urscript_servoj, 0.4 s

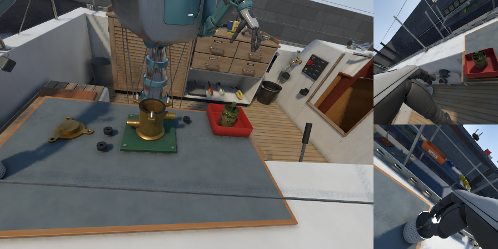R joints -22 51 31 66 47 -40 19, 255 -745 125, 0 0 -100, 62 -78 0, 13, tips 15 31 124, 24 59 126, 6 60 126. L joints 6 7 -15 143 -4 -107 15, 369 179 285, 0 0 -100, -100 0 0, 96, tips 15 12 123, 21 -106 124, 4 -106 125. Torso joints 375. Base. Camera 721 -654 464, -43 65 -63, 73 66 19
servoj([-0.3874, 0.8920, 0.5391, 1.1468, 0.8227, -0.6898, 0.3295]) # right
rq_move(221) # right
set_thumb([0.015, 0.031, 0.124]) # right
set_index([0.024, 0.059, 0.126]) # right
set_middle([0.006, 0.060, 0.126]) # right
servoj([0.1123, 0.1158, -0.2667, 2.4904, -0.0630, -1.8707, 0.2656]) # left
rq_move(0) # left
set_thumb([0.015, 0.012, 0.123]) # left
set_index([0.021, -0.106, 0.124]) # left
set_middle([0.004, -0.106, 0.125]) # left
set_torso([0.375])
set_base([0.000, 0.000, 0.0000])

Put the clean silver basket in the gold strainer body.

servoj([-0.3853, 0.8920, 0.5374, 1.1441, 0.8233, -0.6886, 0.3282]) # right
rq_move(255) # right
set_thumb([0.017, 0.051, 0.117]) # right
set_index([0.022, 0.049, 0.122]) # right
set_middle([0.005, 0.050, 0.121]) # right
set_base([0.000, 0.000, 0.0001])
